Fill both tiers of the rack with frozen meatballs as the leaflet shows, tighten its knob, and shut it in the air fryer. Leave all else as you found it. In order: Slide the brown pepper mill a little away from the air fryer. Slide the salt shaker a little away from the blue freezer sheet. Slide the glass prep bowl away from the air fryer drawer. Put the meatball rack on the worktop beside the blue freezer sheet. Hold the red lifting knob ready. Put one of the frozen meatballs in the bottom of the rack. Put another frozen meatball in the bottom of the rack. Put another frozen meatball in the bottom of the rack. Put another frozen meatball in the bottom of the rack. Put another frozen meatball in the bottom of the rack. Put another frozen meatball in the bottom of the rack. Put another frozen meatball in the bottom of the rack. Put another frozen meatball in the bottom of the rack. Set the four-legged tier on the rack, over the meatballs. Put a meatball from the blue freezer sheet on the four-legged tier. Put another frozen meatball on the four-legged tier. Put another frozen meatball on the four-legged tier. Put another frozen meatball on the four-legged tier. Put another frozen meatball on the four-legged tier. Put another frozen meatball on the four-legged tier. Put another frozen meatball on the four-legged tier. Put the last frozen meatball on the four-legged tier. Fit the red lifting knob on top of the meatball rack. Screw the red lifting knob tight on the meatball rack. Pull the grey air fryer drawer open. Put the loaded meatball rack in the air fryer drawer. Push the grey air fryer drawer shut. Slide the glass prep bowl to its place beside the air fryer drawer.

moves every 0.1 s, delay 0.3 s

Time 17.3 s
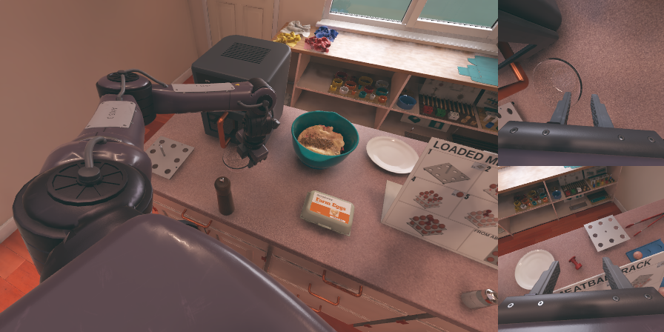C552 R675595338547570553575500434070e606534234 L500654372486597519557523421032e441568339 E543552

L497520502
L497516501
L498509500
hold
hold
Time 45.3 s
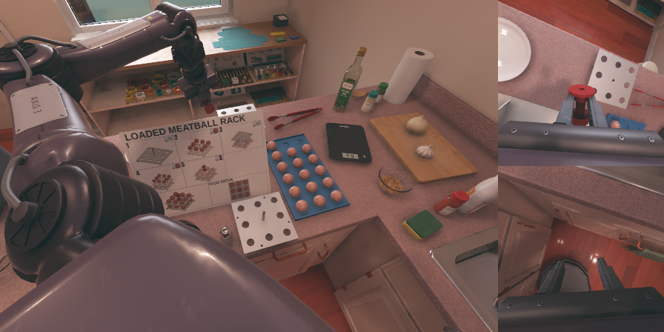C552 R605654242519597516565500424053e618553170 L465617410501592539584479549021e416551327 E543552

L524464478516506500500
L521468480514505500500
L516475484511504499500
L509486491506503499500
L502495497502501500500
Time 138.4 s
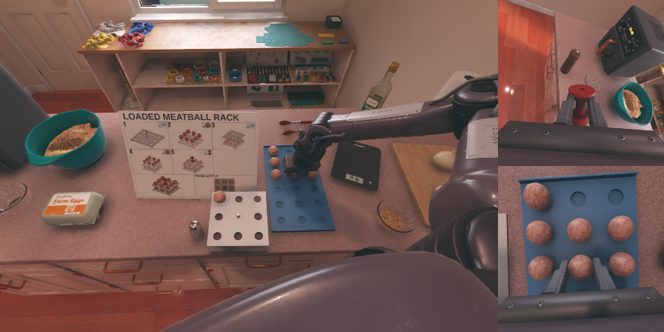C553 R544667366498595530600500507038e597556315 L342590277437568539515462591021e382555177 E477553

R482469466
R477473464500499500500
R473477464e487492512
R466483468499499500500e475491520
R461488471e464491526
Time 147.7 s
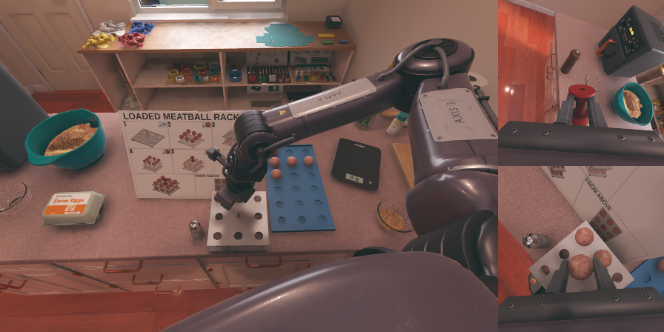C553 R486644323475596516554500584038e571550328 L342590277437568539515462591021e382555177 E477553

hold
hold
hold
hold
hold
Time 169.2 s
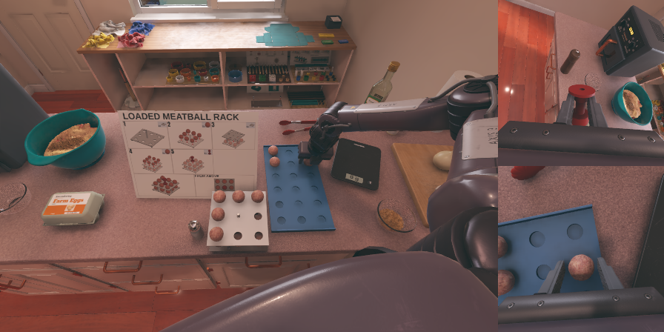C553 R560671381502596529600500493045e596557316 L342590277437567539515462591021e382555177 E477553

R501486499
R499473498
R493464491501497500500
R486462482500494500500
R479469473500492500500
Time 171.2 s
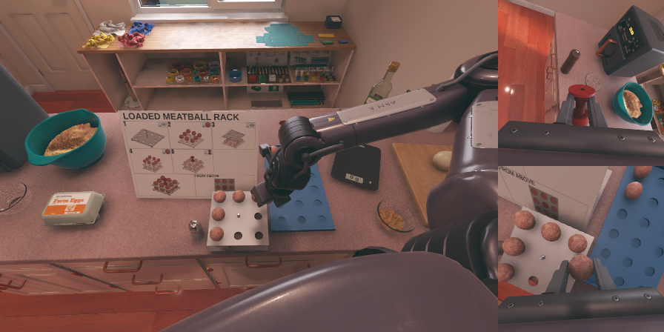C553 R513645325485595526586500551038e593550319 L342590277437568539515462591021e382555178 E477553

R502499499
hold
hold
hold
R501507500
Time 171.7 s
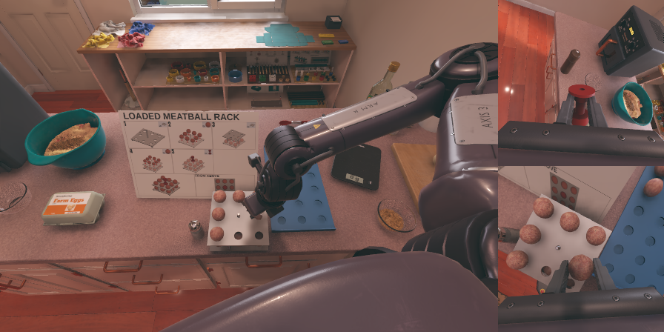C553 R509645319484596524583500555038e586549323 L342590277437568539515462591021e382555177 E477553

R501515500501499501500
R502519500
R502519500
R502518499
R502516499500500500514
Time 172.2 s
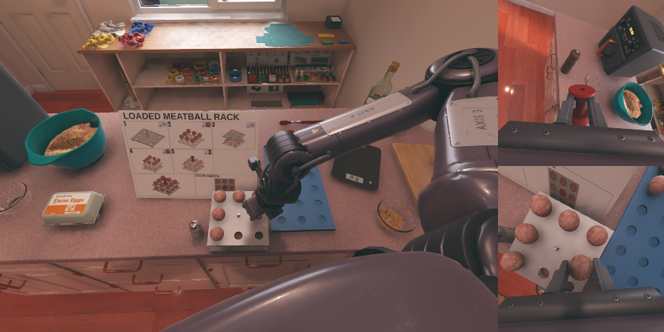C553 R509650320484595525583500556038e586551323 L342590277437568539515462591021e382555178 E477553

R501509499
R501502499
hold
hold
hold
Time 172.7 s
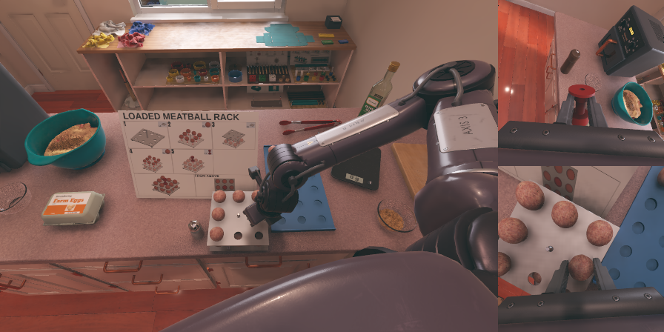C553 R509658320484595525583500556038e585556323 L342590277437568539515462591021e382555177 E477553

R501497499
R501486499
R501472500
R500460500e502478499
R498452500e500474499
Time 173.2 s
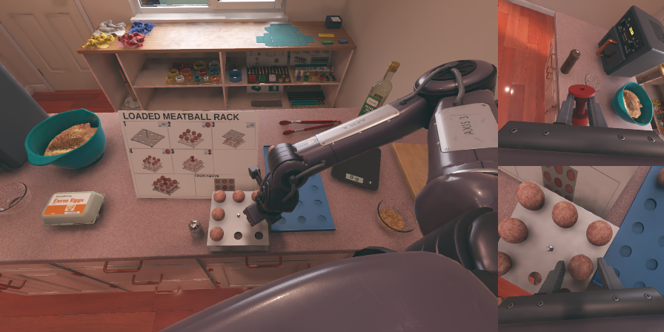C553 R509656320484595525583500556052e585556323 L342590277437568539515462591021e382555177 E477553

R496449501e501475498
R495449503e498475498
R494450503e497471497
R493450503e496463494
R494449503e497456489
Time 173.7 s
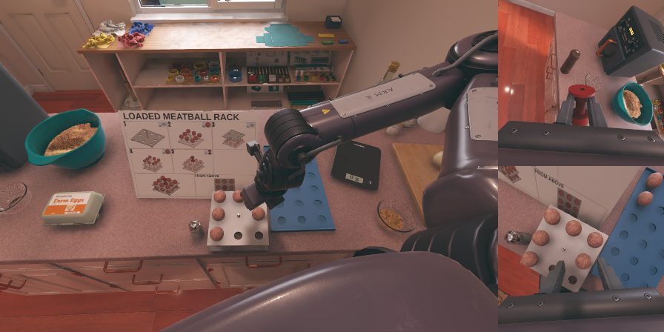C553 R508633320483595525583500556052e587545322 L342590277437567539515462591021e382555178 E477553

R494449503e498455485
R495449506e500461482
R496450510500499500500e503469481
R498453516e504474481
R501457524500499500500e504479484
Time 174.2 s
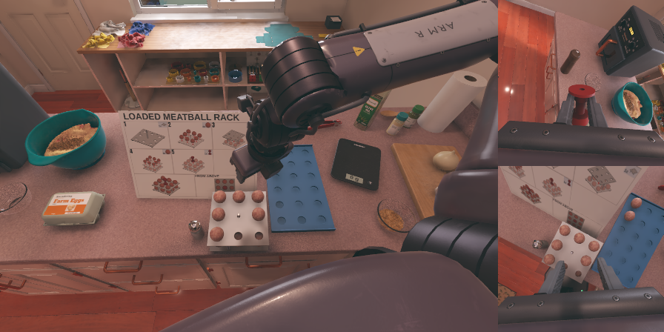C553 R504605323483595525583500556052e586524316 L342590277437568539515462591021e382555177 E477553

R506468534500498500500e504491491
R511482542500497500500e504501498
R515493547500497500500e503506502
R516498549500497500500e501506504
R516500548500497500500e498505505
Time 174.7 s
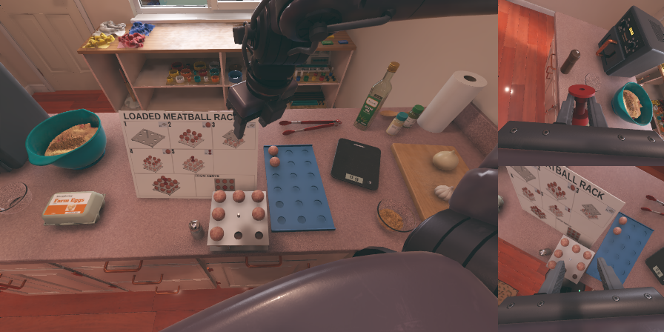C553 R504583336483595524581500558052e589512308 L342590278437567539515462591021e382555178 E477553

R516500548501497500500e495504506
R516503547501497500500e493504508
R516509544501497500500e491505509
R515524536501498500500e494510510
R514538526501498500500e498519513
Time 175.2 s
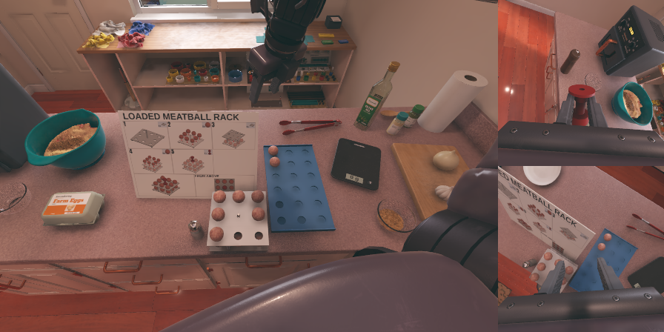C553 R511582363481595523577500563052e589515309 L342590277437568539515462591021e382555177 E477553

R513545517e503527514
R512549510e506532512
R510550504e505529509
R509550501e502523507
R508550499e501523507
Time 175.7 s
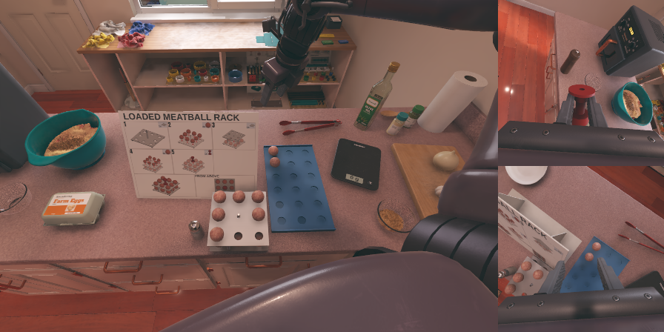C553 R519600379480595522575500566052e588523314 L342590277437568539515462591021e382555177 E477553

R507550498e501526507
R507550498
R508550498
R508550498
R508548497e497526505
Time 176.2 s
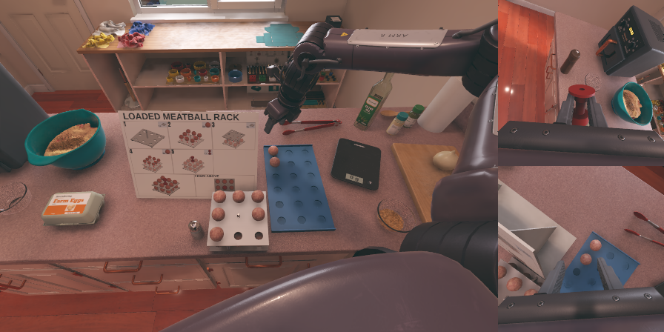C553 R523628380480595523575500566052e591537318 L342590277437567539515462591021e382555177 E477553

R507541497e496522504
R506532498e495516504
R503517499e494508503
Re497502502
R501499499500499500500
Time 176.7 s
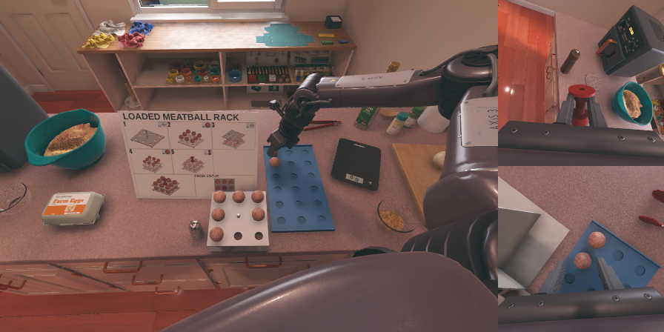C553 R526653379480595523575500566052e589549320 L342590277437568539515462591021e382555177 E477553

hold
hold
R500508499
R500517499
R501523499
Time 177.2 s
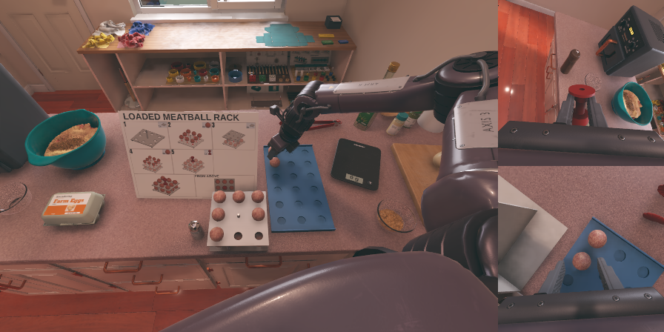C553 R527657379480595522575500567052e589551321 L342590277437567539515462591021e382555177 E477553

R502524500500501500500
R501523499
R501519499e495516501
R501511498
hold
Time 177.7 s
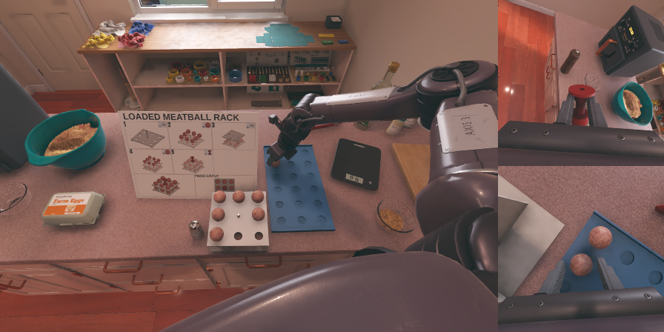C553 R527667380480596522575500566052e586556322 L342590277437568539515462591021e382555177 E477553

hold
R501499499500500500482
hold
hold
hold
hold
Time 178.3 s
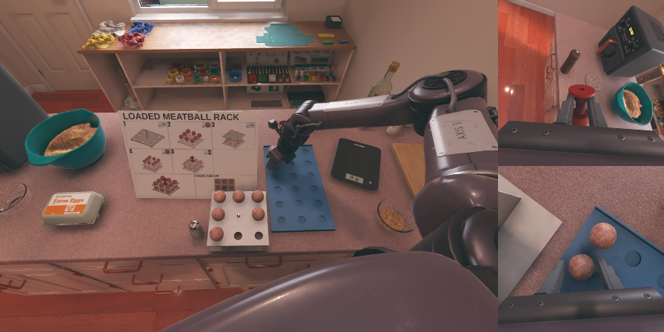C553 R527671379480596522575500566052e585560323 L342590277437567539515462591021e382555177 E477553

hold
R501497499
R501485499
R501471500
R499458500
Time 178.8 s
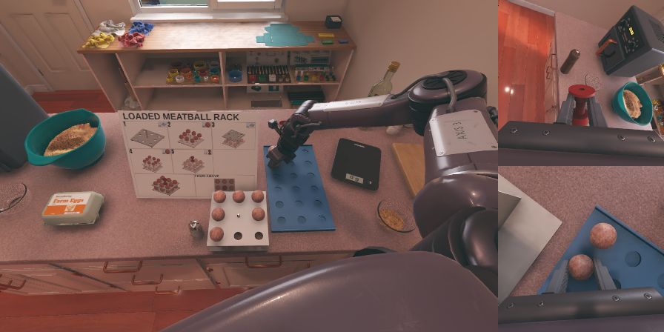C553 R527671379481596522575500566038e585560323 L342590277437568539515462591021e382555177 E477553

R497450499
R495447500
R493447501
R492448501e498481500
R492448501e497480500
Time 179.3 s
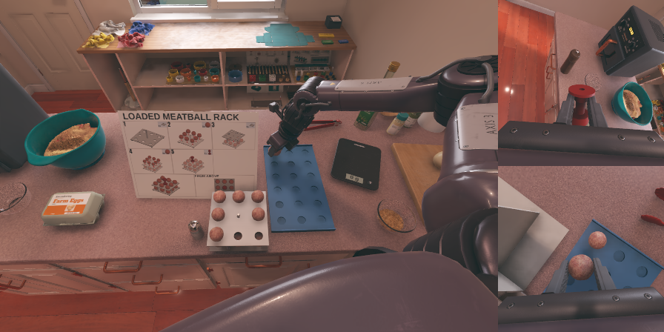C553 R526651380480595523575500566038e590553320 L342590277437567539515462591021e382555177 E477553

R492447501e496480500
R492447499e493481501
R491448496e494482500
R489449491500499500500e493482500
R486453484e493478498
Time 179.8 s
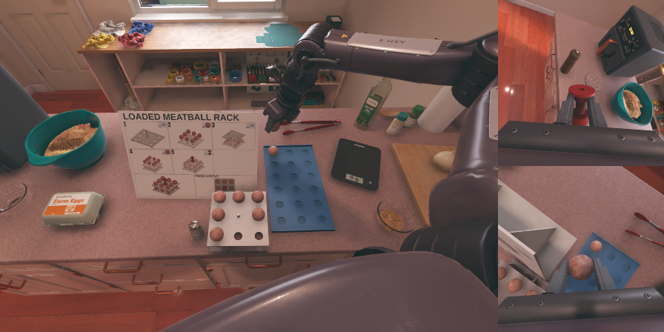C553 R521623381480595523575500566038e592542319 L342590277437568539515462591021e382555177 E477553

R484457477500499500500e493474496
R482465468500498500500e494474494
R481474460500497500500e495476493
R481484455500497500500e496480493
R480490452499497500500e496486496
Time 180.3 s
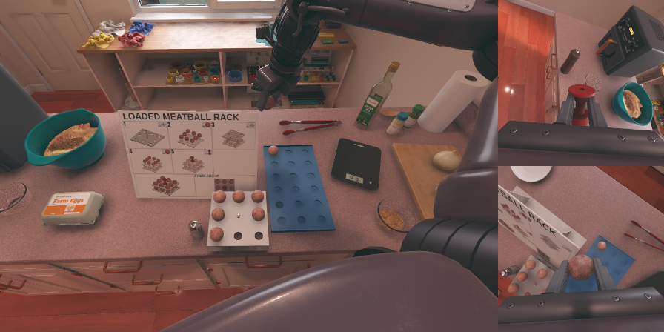C553 R513597372480595523574500567038e590531317 L342590277437567539515462591021e382555177 E477553

R480492452499497500500e494489498
R480492452e491483496
R481492452500498500500e489481496
R481492451500497500500e487484498
R481494451499497501500e485487500
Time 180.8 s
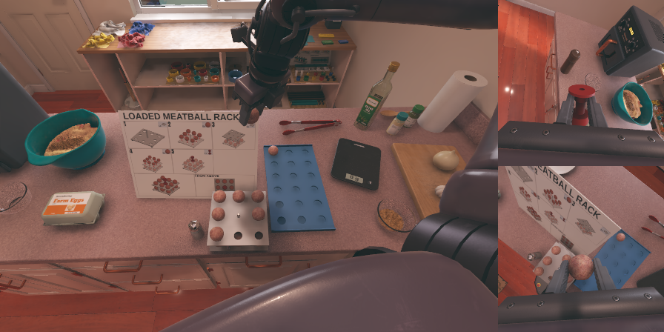C553 R502589348479595521570499571038e588520313 L342590277437568539515462591021e382555177 E477553

R481498451499497501500
R485510455499497500500
R490525460499497500500
R495537469
R501545478
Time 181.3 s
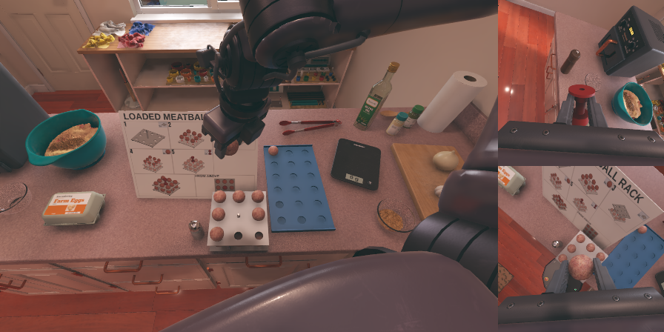C553 R491587321478595520567500574038e581512312 L342590277437567539515462591021e382555178 E477553

R505549485
R507550490
R508551493501499500500
R508551494
R509550494
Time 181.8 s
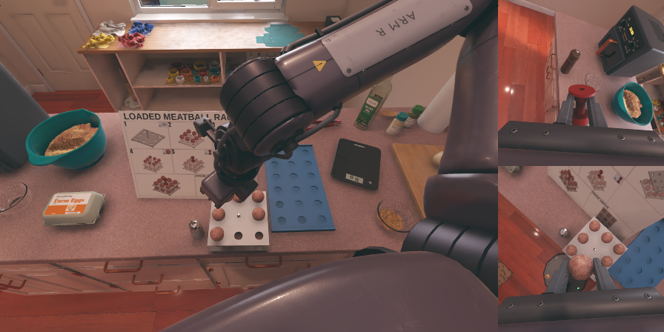C553 R490611308478596519565500576038e570517319 L343590278437568539515462591021e382555178 E477553

R509549494500500501500e490531511
R508543496e493527508
R507533497
R504518498
hold
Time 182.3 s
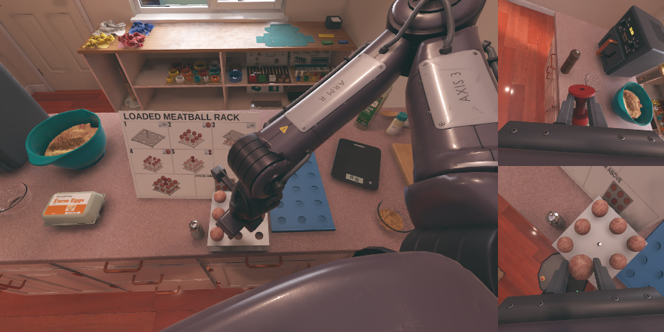C553 R493639305478596519565500576038e562533327 L343590277437568539515462591021e382555177 E477553

hold
hold
R502499499
R502501499
R502507499
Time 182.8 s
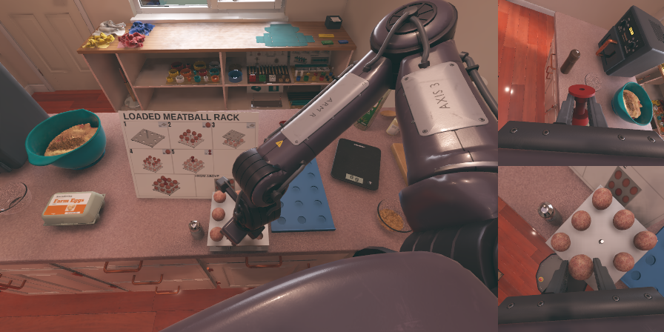C553 R494646304477595519565500576038e561539329 L342590277437567539515462591021e382555177 E477553

R502514499e501515502
R501517500e503524503
R502518499e503521502
R502518500500500500500
R502517499500500500514
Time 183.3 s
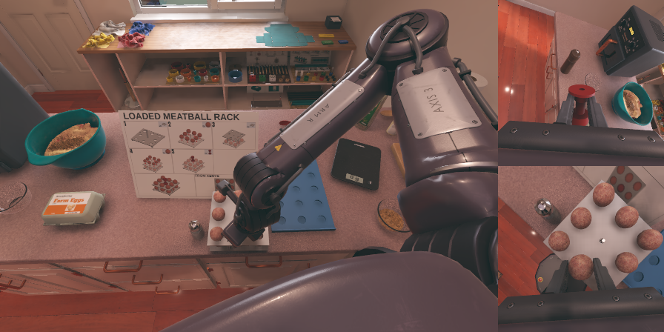C553 R494650304477595519565500576038e561542329 L343590277437568539515462591021e382555178 E477553

R502509499
hold
hold
hold
hold
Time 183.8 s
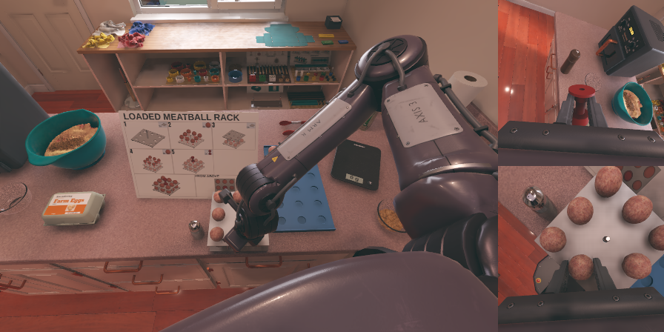C553 R495658304478596519565500576038e561550330 L342590277437568539515462591021e382555177 E477553

R501498500
R501486500
R501471499
R500459499
R498451501
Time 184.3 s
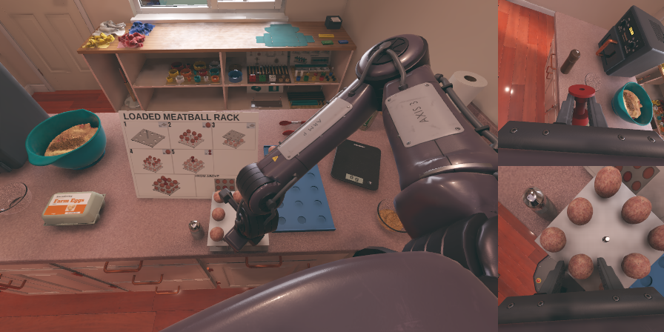C553 R495657304478596519565500576052e561550330 L342590277437568539515462591021e382555177 E477553

R496448502e507465493
R495448503e505464490
R494449504
R494448504
R494448504
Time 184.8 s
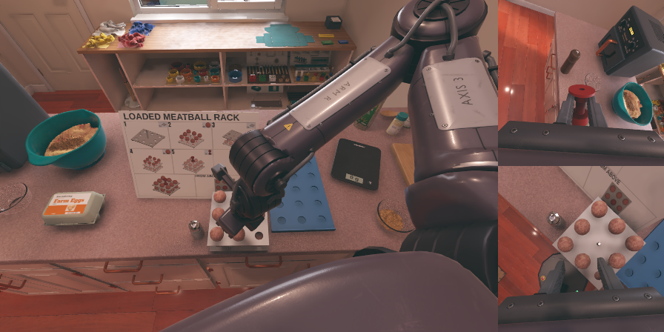C553 R493632305477595519565500576052e565536328 L342590277437567539515462591021e382555177 E477553

R495448506
R496449510499501499500e512478487
R498451515499502499500e511475483
R502456523499503499500e513475480
R506461530499504499500e514477479
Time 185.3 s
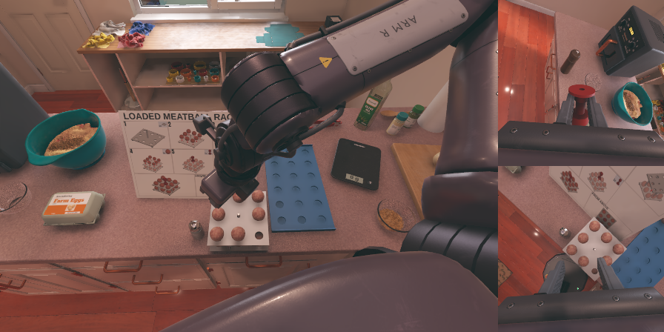C553 R489603308478596519565500576052e571520321 L342590277437567539515462591021e382555178 E477553

R511471538498505499500e512486485
R515482545498506499500e509490489
R518492549499507499500e505495494
R519497549499507499500e501501500
R520500548499507498500
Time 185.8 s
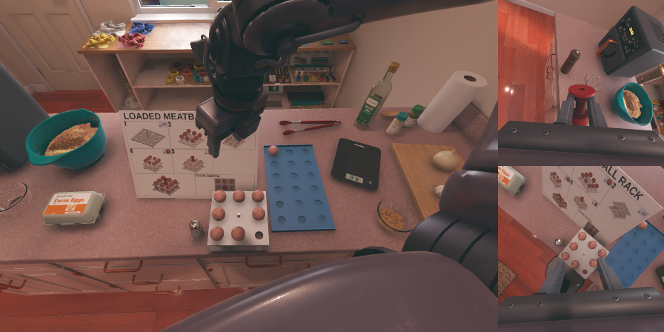C553 R492583325481597518570501571052e579509311 L342590278437567539515462591021e382555178 E477553

R520500548499507498500
R519500548499507499500
R520500548499507498500
R520500548499507498500
R519501548499507499500
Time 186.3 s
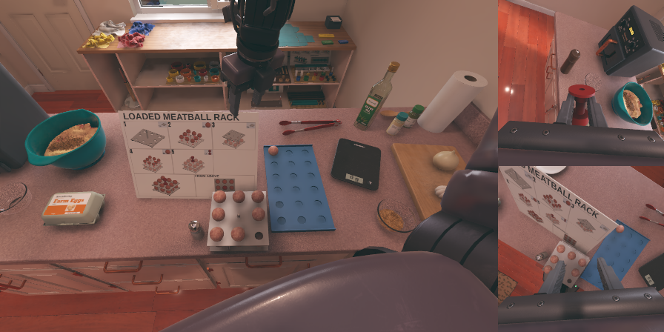C553 R501581352486598517579501561052e580509310 L342590277437568539515462591021e382555177 E477553

R520505548499506499500e477502510
R520511545498506498500
R519522539499506498500
R518533532500505499500
R516542523500504500500
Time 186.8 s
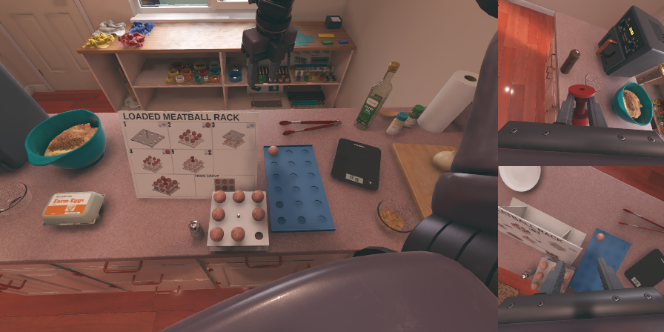C553 R511583379491599514586501551052e572510314 L342590277437567539515462591021e382555177 E477553

R514547515500503500500e498530516
R512550509e502534515
R511551504e504534513
R510552501e505535511
R509551499500501500500e503533509
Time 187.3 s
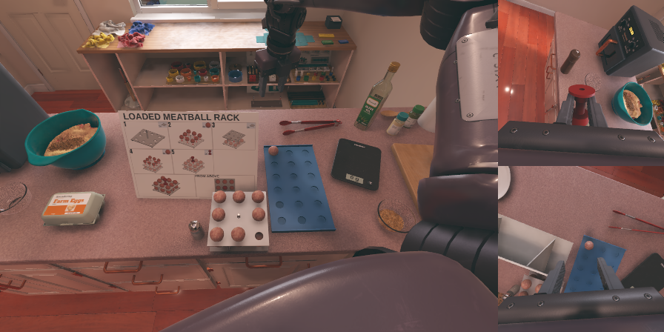C553 R519604393493599513590500544052e566521322 L342590277437568539515462591021e382555177 E477553

R508551498
R508551497
R508551497e497532505
R507549498
R507543498
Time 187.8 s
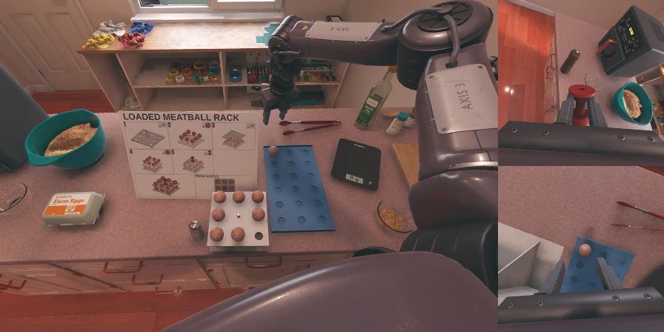C553 R524633394494599513590500543052e570539327 L342590277437567539515462591021e382555177 E477553

R506533498
R504518498
hold
hold
hold
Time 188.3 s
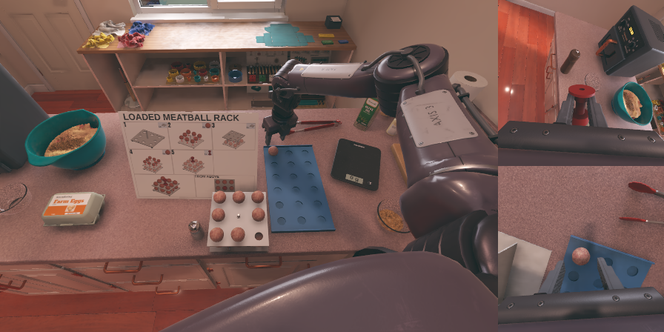C553 R527657394494599513590500543052e569553328 L342590277437568539515462591021e382555176 E477553

hold
hold
R500508499
R500518499
R501523499
R501524499
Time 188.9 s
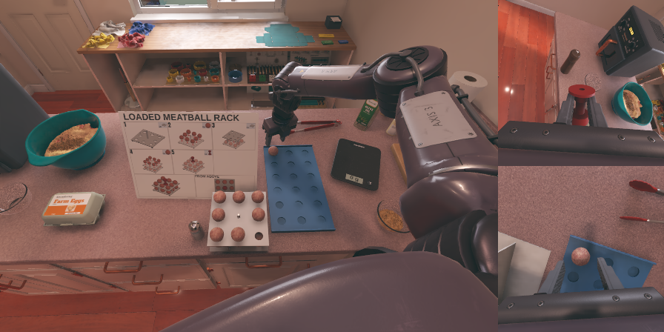C553 R527657394494599513590500543052e569553328 L342590277437567539515462591021e382555177 E477553

R500523499501500500500
R500519499
R501510498
hold
hold
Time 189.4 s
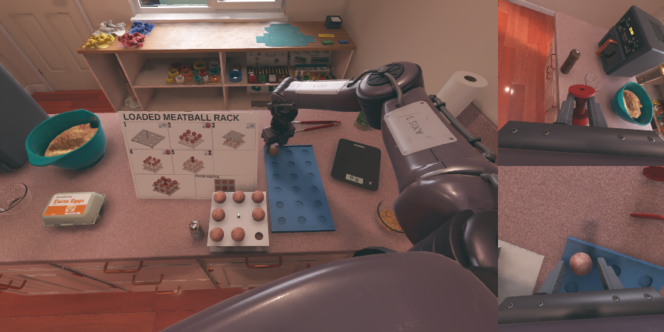C553 R527669394494599513590500543052e564561329 L342590277437568539515462591021e382555177 E477553

R501499499500500500482
hold
R501500499
hold
hold
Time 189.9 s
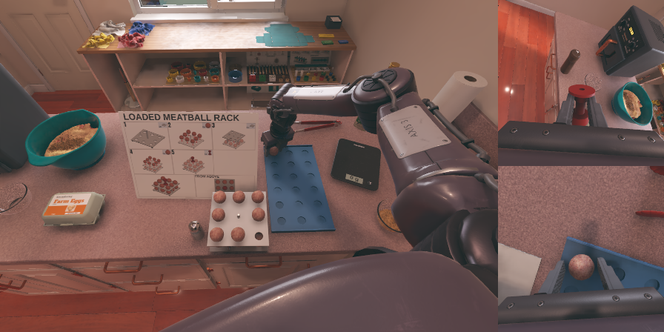C553 R526672394494599514590500543052e563562329 L342590277437567539515462591021e382555177 E477553

hold
R502497499
R502486499
R502473497
R505464489501499501500
